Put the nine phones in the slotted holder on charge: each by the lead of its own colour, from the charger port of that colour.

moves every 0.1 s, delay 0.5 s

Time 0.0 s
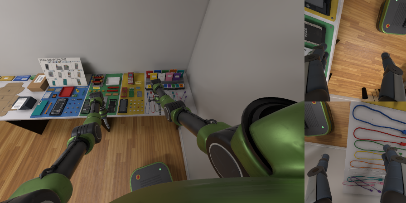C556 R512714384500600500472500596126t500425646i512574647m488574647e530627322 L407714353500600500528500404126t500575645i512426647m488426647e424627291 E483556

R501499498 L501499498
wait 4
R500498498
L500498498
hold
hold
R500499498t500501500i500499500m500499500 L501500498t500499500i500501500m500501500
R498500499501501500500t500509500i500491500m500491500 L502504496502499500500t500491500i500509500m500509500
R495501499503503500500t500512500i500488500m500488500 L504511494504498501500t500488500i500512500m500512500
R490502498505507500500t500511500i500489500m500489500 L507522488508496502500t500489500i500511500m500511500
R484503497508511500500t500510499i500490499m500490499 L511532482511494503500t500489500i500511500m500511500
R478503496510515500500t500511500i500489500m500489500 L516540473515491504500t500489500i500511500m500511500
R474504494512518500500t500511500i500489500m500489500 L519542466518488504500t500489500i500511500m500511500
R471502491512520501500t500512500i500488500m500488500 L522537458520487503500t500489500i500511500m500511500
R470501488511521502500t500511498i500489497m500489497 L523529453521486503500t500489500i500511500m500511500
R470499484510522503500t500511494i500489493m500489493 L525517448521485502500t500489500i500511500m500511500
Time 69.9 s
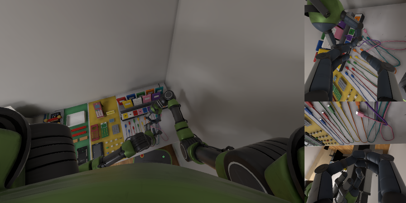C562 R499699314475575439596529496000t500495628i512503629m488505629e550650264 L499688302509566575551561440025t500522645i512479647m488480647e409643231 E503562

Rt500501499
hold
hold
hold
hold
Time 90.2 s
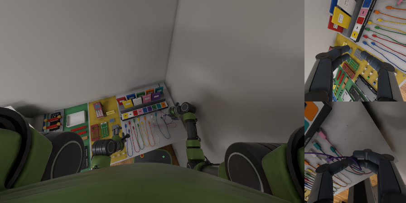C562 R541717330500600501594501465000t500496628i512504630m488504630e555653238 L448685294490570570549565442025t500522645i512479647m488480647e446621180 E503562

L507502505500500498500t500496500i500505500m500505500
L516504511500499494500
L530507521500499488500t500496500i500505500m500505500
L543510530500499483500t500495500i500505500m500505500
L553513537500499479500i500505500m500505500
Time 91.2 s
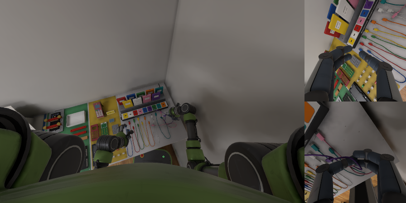C562 R541717330500600501594500465000t500496628i512504630m488504630e555653238 L459688302500571571559557443013t500516645i512486647m488486647e434629189 E503562

L564515543500498474500t500495500i500505500m500504500
L564515544500498475500t500499500i500501500m500501500
L563515543500498475500t500491495i500508496m500508496
L561516543500499476500t500479487i500518490m500518490
L554520542500499479500t500468477i500527483m500527483
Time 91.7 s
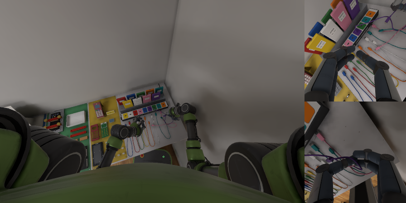C562 R541717330500600501594500465000t500496628i512504630m488504630e555653238 L484694318522568570575534444000t500509645i512493647m488493647e430642208 E503562

L546524540500499484500t500474483i500522488m500522488
L534529534500499490500t500483490i500515492m500515492
L523533527t500492495i500507496m500508496
L513535516t500497499i500503499m500503499
L505535508t500503501i500498501m500498501
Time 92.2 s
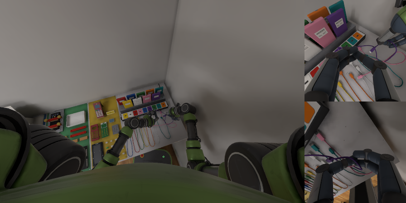C562 R541717330500600501594500465000t500496628i512504630m488504630e555653238 L509700335541559570583508445000t500501641i512500644m488500644e434650229 E503562

R499498498 L501535501t500507502i500495502m500495502
R499496498499500500500 L498534498t500506502
R499493497 L498534497t500493495i500507496m500507496
R499490497 L498532497t500480486i500518489m500518489
R498488497 L498527497t500473479i500524484m500524484
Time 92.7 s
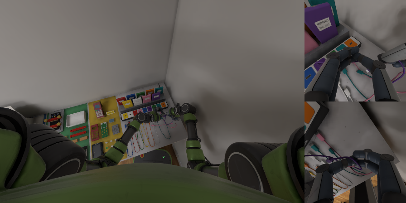C562 R541717330500600501594500465000t500496628i512504630m488504630e555653237 L518712345545555570584500446000t500500641i512500645m488500645e441652243 E503562

R498487496 L498520498t500475481
R498489497 Lt500476482i500521486m500521486
R498491497 Lt500480485i500517489m500517489
Lt500482488m500515491
hold
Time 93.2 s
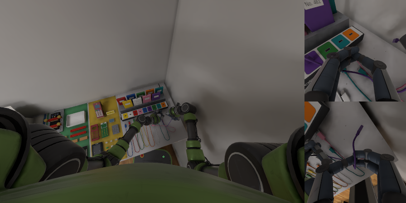C562 R541715329500600500594500465000t500496628i512504630m488504630e555653237 L518725344545555571584500446000t500499639i512502643m488502643e443653247 E503562

L500500499
R500499499 Lt500482486
Li500516490m500516489
hold
hold
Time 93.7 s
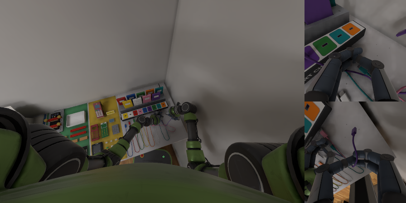C562 R540712329500600500594500465000t500496628i512504630m488504630e555652236 L518728344545555571584500446000t500492637i512508640m488508640e444653249 E503562

hold
hold
hold
hold
hold
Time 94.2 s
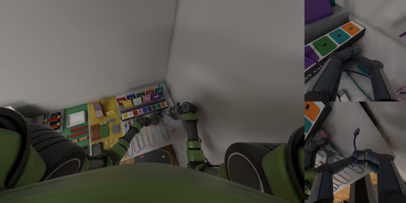C562 R540712329500600500594500465000t500496628i512504630m488504630e555652236 L518728344545555571584500446000t500492637i512508640m488508640e444653249 E503562

hold
hold
hold
hold
hold
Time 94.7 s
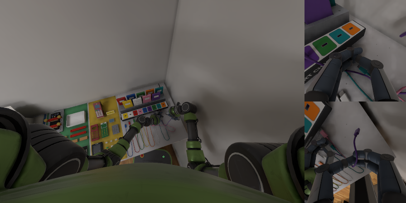C562 R540712329500600500594500465000t500496628i512504630m488504630e555652236 L518728344545555571584500446000t500492637i512508640m488508640e444653249 E503562

hold
hold
hold
hold
hold
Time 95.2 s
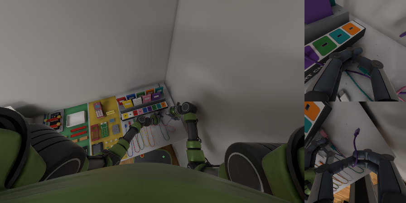C562 R540712329500600500594500465000t500496628i512504630m488504630e555652236 L518728344545555571584500446000t500492637i512508640m488508640e444653249 E503562

hold
hold
hold
hold
hold
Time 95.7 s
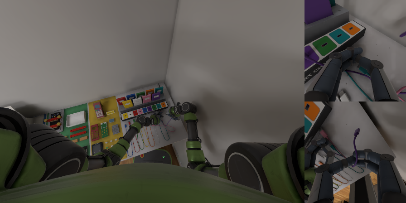C562 R540712329500600500594500465000t500496628i512504630m488504630e555652236 L518728344545555571584500446000t500492637i512508640m488508640e444653249 E503562

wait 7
L499495497
L497490495
L495481491
R499500499 L492473487
R497503498500499500500 L488467482
R494506496500497500500 L484466476i500515490m500516490
R489513494500494500500 L478469468t500492494i500505496m500506496
R484518492500491500500 L473473461t500513504i500486503m500487503
R481523491500490500500 L469477455t500528508i500473506m500473506
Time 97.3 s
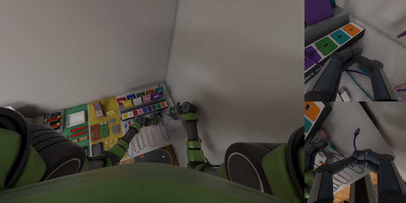C562 R540712329500600500594500465000t500496628i512504630m488504630e555652236 L517725343545555570584500446000t500492637i512508640m488508640e442653244 E503562

R480524490500489500500 L467479453t500529508i500474506
R482524489500491500500 L466481452i500474507m500474507
R485522487500492500500 L468482455t500527509i500475509
R489520485 L474486463t500527509m500475509
R493518484 L481489472i500475509m500474509
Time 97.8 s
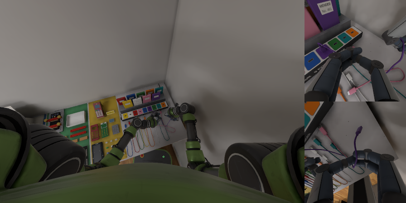C562 R537716327500600500596500471000t500496628i512504630m488504630e555652236 L509713332545555570584500446000t500494637i512505640m488505641e434650228 E503562

R495517483 L489493483t500528509i500474510
R496516483 Lm500474510
R497513486 Li500473510m500473510
R498510489 Lt500528508
Rt500498500i500502500m500502500 Lt500517504i500484504m500484504
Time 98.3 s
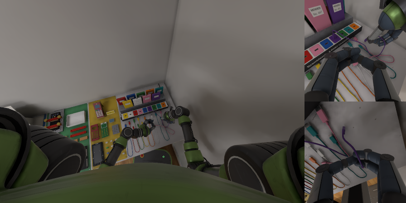C562 R531725323500600499598500481000t500496628i512504630m488504630e556652236 L497706316545555570584500446000t500496636i512503638m488503638e431643210 E503562

Rt500488501i500511501m500511501 Lt500505501i500496500
Rt500482502i500517501m500517501 Lt500500501m500499500
Rt500483502i500516501m500516501
Rt500490500
Rt500496500 Lm500501499
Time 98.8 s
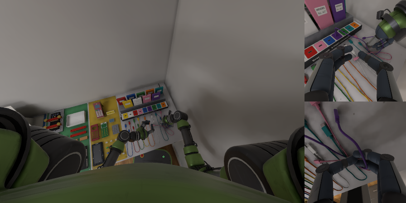C562 R529730318500600499598500481000t500496628i512504630m488504630e556652232 L495705313545555571584500446025t500522644i512479648m488480648e431641207 E503562

Li500501499
R500499500 Lt500499500m500501499
R500495500 Li500501500
R500488500 Lt500499501m500501500
R500479500501500500500
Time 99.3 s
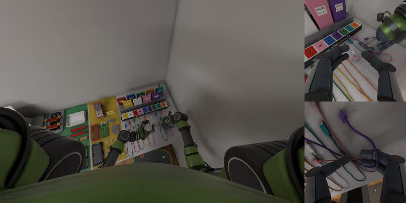C562 R529731317500600499598500481026t500478630i512521631m488521631e556652232 L495705313545555571584500446029t500523645i512478647m488477648e431641207 E503562

R501471502502499500500t500504500i500495500m500495500
R503468509506498499500t500505500
R506468516509497498500t500505500i500495500m500495500
R507474518511496498500t500501499i500499499m500499499
R507481518510496498500t500503499i500497499m500497499
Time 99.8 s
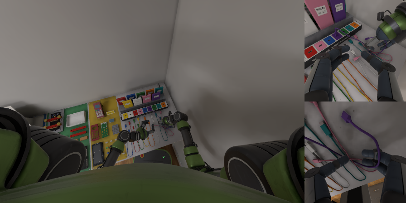C562 R529729318500600500598500481028t500477630i512522631m488522631e556652231 L495705313545555571584500446027t500522645i512479647m488479647e431641207 E503562

R505489512507497499500t500502500i500497500m500497500
R503494507t500502500i500498500m500498500
Rt500504498i500497499m500497499
Rt500501500i500499500m500499500
hold
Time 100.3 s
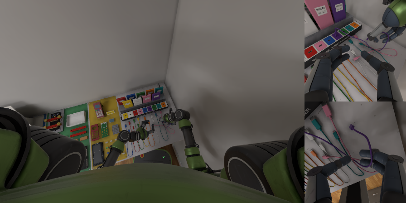C562 R531718322501600509599500485018t500482629i512517631m488517631e556652230 L495705313545555571584500446026t500522646i512479647m488479647e431641208 E503562

hold
hold
hold
hold
hold
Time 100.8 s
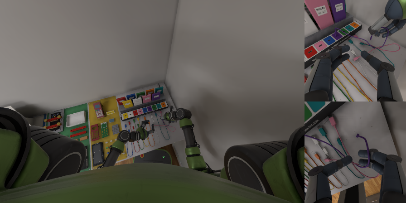C562 R532716325502599513599500487011t500485628i512514630m488514630e556652230 L495705313545555571584500446026t500522646i512479647m488479647e431641207 E503562

hold
hold
hold
R499502497499500500500t500492500i500508500m500508500
R498504494498500500500t500491500i500509500m500509500
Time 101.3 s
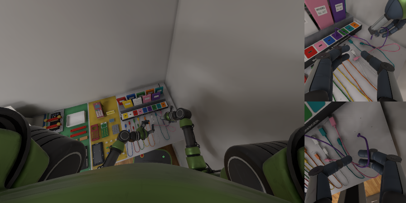C562 R532716325502599513599500487012t500485629i512514630m488514631e556652230 L495705313545555571584500446026t500522646i512479647m488479647e431641207 E503562

R496508488496500500500
R495511484495500501500t500497500i500503500m500503500
R495514482495500501500t500491500i500509500m500509500
R495515482495500501500t500484509i500516509m500516509
R495516484495500501500t500485510i500513508m500513508
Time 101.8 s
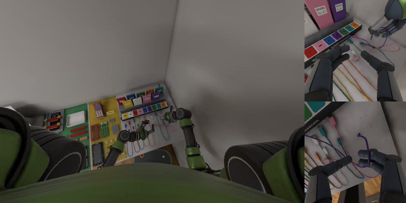C562 R532716325502599513599500487018t500482629i512517631m488517631e556652230 L495705313545555571584500446026t500522646i512479647m488479647e431641207 E503562

R496516485495500501500t500489509i500510508m500511508
R496516486495500501500i500505504m500506504
R496516486496500500500
R497513489497500500500
R498510491497500500500i500501501
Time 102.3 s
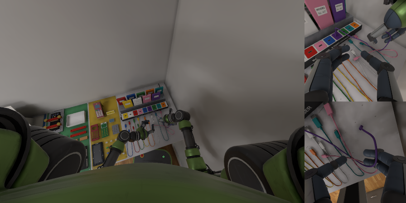C562 R530721319501600507599500487048t500467634i512532635m488532635e557651228 L495705313545555571584500446026t500522646i512479647m488479647e431641208 E503562

R499506494
hold
R500497498
R500491499
R500482500
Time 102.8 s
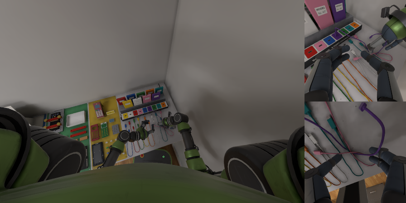C562 R528727314501600501599500487064t500459640i512540641m488540641e557651227 L495705313545555571584500446026t500522646i512479647m488479647e431641207 E503562

R500475500501500500500
R501471504502500500500
R502471508504500500500t500504494i500496494m500495494
R504475516507500499500t500512489i500488489m500488489
R506481522510500499500t500503500i500498500m500498500
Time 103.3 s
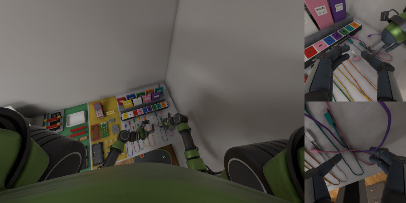C562 R528727312500600500599500487064t500459640i512540642m488540641e557651227 L495705313545555571584500446026t500522646i512479647m488479647e431641207 E503562

R506487523510500498500t500501497i500499497m500499497
R505491519509500499500t500502496i500498496m500498496
R503495512t500502494i500497493m500497494
R501497506t500503496i500497496m500497496
Rt500503499i500497499m500497499
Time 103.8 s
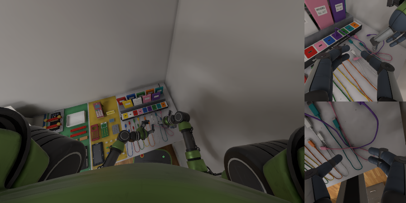C562 R529716316501600505599500487049t500466633i512533635m488533634e557651226 L495705313545555571584500446026t500522646i512479647m488479647e431641208 E503562

Rt500503499i500498499m500498499
Rt500503500i500497500m500498500
Rt500502499
Rt500501500i500500501
Ri500499500m500499500
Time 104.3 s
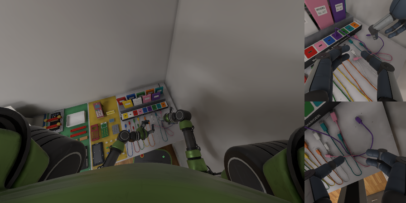C562 R530714322502599514599500487046t500468630i512531631m488531631e557651226 L495705313545555571584500446026t500522646i512479647m488479647e431641207 E503562

hold
hold
hold
hold
R500500500501498499500t500507500i500492500m500493500
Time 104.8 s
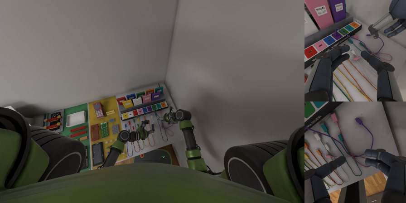C562 R530714322502599514599500487040t500471629i512528631m488529631e557651227 L495705313545555571584500446026t500522646i512479647m488479647e431641207 E503562

R500500500503495497500t500512500i500488500m500488500
R500500501505490495500t500512500i500488500m500488500
R501501501508485492500t500501500i500499500m500499500
R501501502509481491500t500503499i500497499m500497499
R501501502510479490500t500501500i500499500m500499500
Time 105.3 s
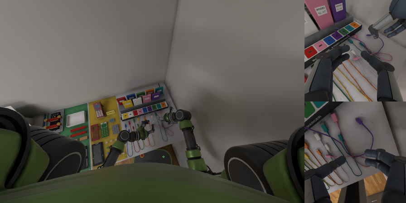C562 R530714322502599514599500487039t500471629i512528631m488528631e557651227 L495705313545555571584500446026t500522646i512479647m488479647e431641208 E503562

R501501502510478490500t500504499i500496499m500496499
R500501502510478489500t500505498i500496499m500496499
R501502503510478489500t500502500i500498500m500498500
R501502503510478489500
R501502503509477490500t500498502i500501501m500501501
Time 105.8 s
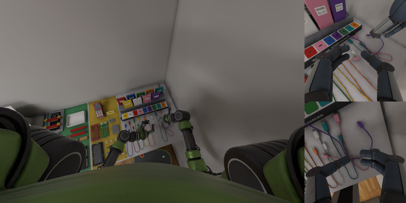C562 R531714323507597523600492502020t500481629i512518630m488519630e558651226 L495705313545555571584500446026t500522646i512479647m488479647e431641208 E503562

R501502502509477490500t500499501i500500501m500499500
R501502503508477490500m500499500
R501502503508477489500
R502501503508477489500
R502501503508477490500
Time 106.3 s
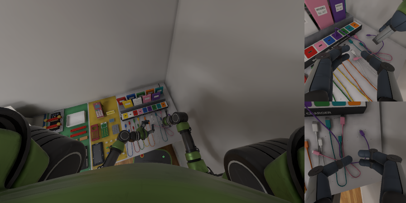C562 R531714324512592538593476529013t500485629i512514630m488515630e559651224 L495705313545555571584500446026t500522646i512479647m488479647e431641207 E503562

R502501503507477490500
R502502504507476490500
R502502504506476490500
R502502504506476490500
R502501504505476490500
